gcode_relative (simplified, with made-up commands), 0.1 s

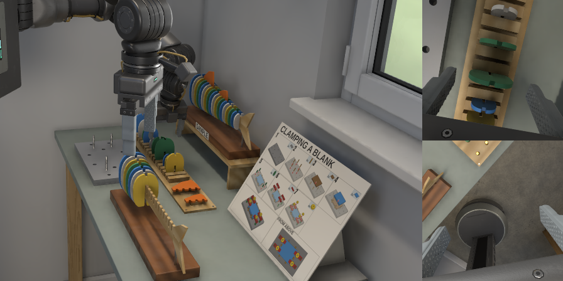R 581 -252 442, 0 0 -100, 0 -100 0, 110. L 410 597 114, -15 23 -96, 83 55 0, 86. Base. Camera 870 -1209 835, -16 92 -37, 98 19 7

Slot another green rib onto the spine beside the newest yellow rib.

T2 G91 G1 X-0.7 Y-0.7 Z-13.8
